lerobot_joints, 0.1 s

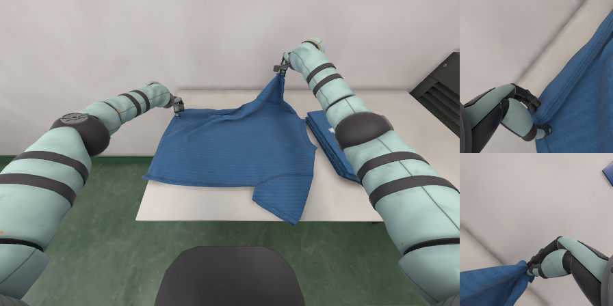R joints 82 27 -26 37 40 -53 37, 819 -225 185, 37 -2 -93, 93 -4 37, 0, tips 13 34 106, 18 43 106, 3 40 106. L joints 85 36 -87 36 97 -40 30, 750 239 21, 4 0 -100, -100 8 -4, 36, tips 12 -15 104, 18 -63 105, 3 -64 105. Torso joints 207. Base. Head 0 45. Camera 163 0 518, 58 0 -82, 0 -100 0
{"right_j1.pos": 81.9, "right_j2.pos": 27.3, "right_j3.pos": -26.2, "right_j4.pos": 36.7, "right_j5.pos": 40.0, "right_j6.pos": -53.1, "right_j7.pos": 37.0, "right_grip.pos": 0, "right_thumb_x.pos": 12.5, "right_thumb_y.pos": 34.1, "right_thumb_z.pos": 105.5, "right_index_x.pos": 18.4, "right_index_y.pos": 43.2, "right_index_z.pos": 105.7, "right_middle_x.pos": 2.7, "right_middle_y.pos": 40.5, "right_middle_z.pos": 106.3, "left_j1.pos": 84.8, "left_j2.pos": 35.7, "left_j3.pos": -87.4, "left_j4.pos": 35.7, "left_j5.pos": 97.4, "left_j6.pos": -39.7, "left_j7.pos": 29.7, "left_grip.pos": 44, "left_thumb_x.pos": 12.2, "left_thumb_y.pos": -15.4, "left_thumb_z.pos": 104.1, "left_index_x.pos": 17.7, "left_index_y.pos": -63.2, "left_index_z.pos": 105.2, "left_middle_x.pos": 3.4, "left_middle_y.pos": -63.7, "left_middle_z.pos": 105.4, "t1.pos": 207.4, "forward.pos": 0.0, "left.pos": 0.0, "turn_left.pos": 0.0, "pan.pos": -0.1, "tilt.pos": 44.9}

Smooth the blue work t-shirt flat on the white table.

{"right_j1.pos": 81.9, "right_j2.pos": 27.3, "right_j3.pos": -26.2, "right_j4.pos": 36.8, "right_j5.pos": 40.0, "right_j6.pos": -53.1, "right_j7.pos": 37.1, "right_grip.pos": 0, "right_thumb_x.pos": 19.9, "right_thumb_y.pos": 78.9, "right_thumb_z.pos": 74.8, "right_index_x.pos": 14.4, "right_index_y.pos": 14.2, "right_index_z.pos": 87.7, "right_middle_x.pos": 5.2, "right_middle_y.pos": 24.2, "right_middle_z.pos": 95.6, "left_j1.pos": 84.8, "left_j2.pos": 35.7, "left_j3.pos": -87.3, "left_j4.pos": 35.7, "left_j5.pos": 97.4, "left_j6.pos": -39.7, "left_j7.pos": 29.7, "left_grip.pos": 36, "left_thumb_x.pos": 13.2, "left_thumb_y.pos": -20.4, "left_thumb_z.pos": 104.1, "left_index_x.pos": 17.7, "left_index_y.pos": -58.2, "left_index_z.pos": 105.2, "left_middle_x.pos": 3.4, "left_middle_y.pos": -58.7, "left_middle_z.pos": 105.4, "t1.pos": 207.4, "forward.pos": 0.1, "left.pos": 0.0, "turn_left.pos": 0.0, "pan.pos": -0.1, "tilt.pos": 44.8}
